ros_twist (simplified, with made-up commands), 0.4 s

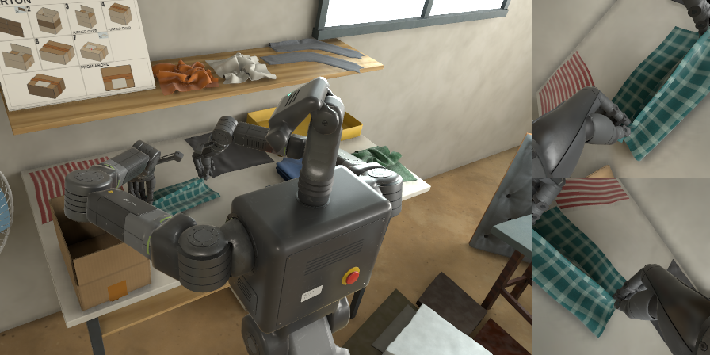R 620 -72 866, -17 -6 -98, 93 33 -18, 0, tips 14 47 124, 23 55 127, 4 47 125, -13 47 122, -28 49 109. L 589 139 855, -24 2 -97, -96 11 24, 0, tips 15 -38 126, 22 -51 126, 3 -50 126, -13 -47 122, -28 -49 109. Base. Camera -490 480 1805, 65 -47 -60, -52 -85 10

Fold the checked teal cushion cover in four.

right_twist: {linear: {x: 0.059, y: 0.011, z: -0.055}, angular: {x: 0.00, y: 0.00, z: 0.00}}
right_gripper: {position: 0.000}
right_thumb: {thumb_x: 0.000, thumb_y: 0.000, thumb_z: 0.000}
right_index: {index_x: 0.000, index_y: 0.000, index_z: 0.000}
right_middle: {middle_x: 0.000, middle_y: 0.000, middle_z: 0.000}
right_ring: {ring_x: 0.000, ring_y: 0.000, ring_z: 0.000}
right_little: {little_x: 0.000, little_y: 0.000, little_z: 0.000}
left_twist: {linear: {x: 0.042, y: 0.008, z: -0.035}, angular: {x: 0.00, y: 0.01, z: 0.01}}
left_gripper: {position: 0.000}
left_thumb: {thumb_x: 0.000, thumb_y: 0.000, thumb_z: 0.000}
left_index: {index_x: 0.000, index_y: 0.000, index_z: 0.000}
left_middle: {middle_x: 0.000, middle_y: 0.000, middle_z: 0.000}
left_ring: {ring_x: 0.000, ring_y: 0.000, ring_z: 0.000}
left_little: {little_x: 0.000, little_y: 0.000, little_z: 0.000}
cmd_vel: {linear: {x: 0.000, y: 0.000}, angular: {z: 0.000}}
